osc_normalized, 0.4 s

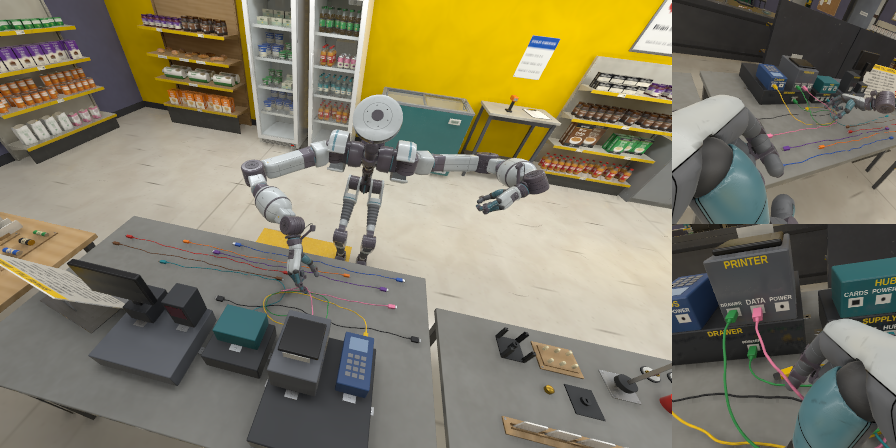R 866 -139 96, 15 62 -77, 97 -24 0, 49, tips 21 10 153, 22 105 155, 8 55 93. L 441 521 346, -20 -74 -65, -97 26 1, 10, tips 24 -36 133, 26 -80 135, 9 -55 93. Base. Camera 1491 18 1013, -74 -9 -67, -20 98 9

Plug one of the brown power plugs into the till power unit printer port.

[0.024, -0.083, 0.013, -0.019, 0.003, -0.041, 0.17, 0.000, 0.000, 0.000, 0.000, 0.000, 0.000, 0.000, 0.000, 0.000, 0.000, 0.000, 0.000, 0.000, 0.000, 0.000, 0.83, 0.000, 0.000, 0.000, 0.000, 0.000, 0.000, 0.000, 0.000, 0.000, 0.000, 0.000, 0.000]
